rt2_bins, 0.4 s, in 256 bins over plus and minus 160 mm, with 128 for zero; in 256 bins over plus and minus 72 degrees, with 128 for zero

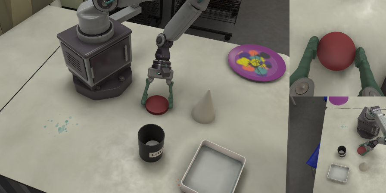R 249 48 19, 37 -53 -77, -82 -58 1, 82. Camera 691 -449 782, -48 47 -74, 70 71 0

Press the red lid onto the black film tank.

0 129 127 135 128 128 128 72
